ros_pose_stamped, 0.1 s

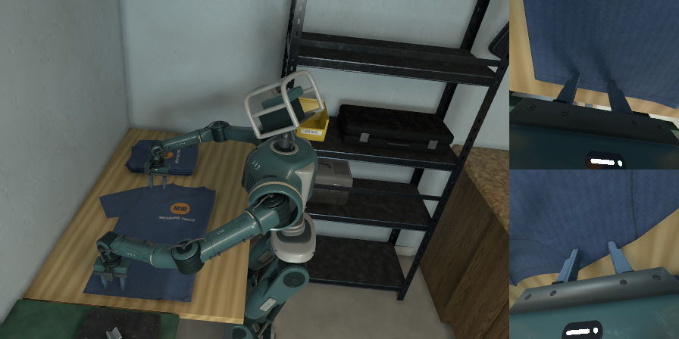R 569 -318 821, 0 0 -100, 100 -1 0, 50. L 576 299 824, 0 0 -100, -100 1 0, 50. Base. Camera 148 1272 2025, -2 -83 -55, -99 -4 9
right_pose: {position: {x: 0.5695, y: -0.3176, z: 0.8209}, orientation: {x: -0.712, y: -0.702, z: 0.000, w: 0.002}}
right_gripper: {position: 0.0498}
left_pose: {position: {x: 0.5756, y: 0.2990, z: 0.8243}, orientation: {x: 0.705, y: -0.709, z: 0.000, w: 0.000}}
left_gripper: {position: 0.0498}
base: {forward: 0.0000, left: 0.0000, turn_left: 0.000}

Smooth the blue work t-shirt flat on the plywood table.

right_pose: {position: {x: 0.5693, y: -0.3174, z: 0.8142}, orientation: {x: -0.712, y: -0.703, z: 0.000, w: 0.001}}
left_pose: {position: {x: 0.5761, y: 0.2986, z: 0.8179}, orientation: {x: 0.705, y: -0.709, z: 0.000, w: -0.001}}
base: {forward: 0.0001, left: -0.0001, turn_left: 0.000}
